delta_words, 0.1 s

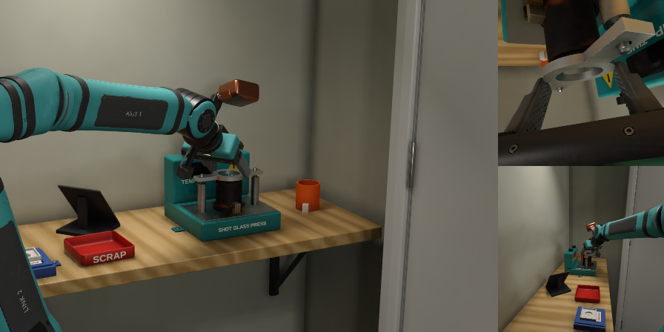R -35 442 1715, 34 66 67, -89 0 45, 70. Camera 573, 0 25 97, 100 -2 0

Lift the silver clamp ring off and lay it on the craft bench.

R up 20 close 14
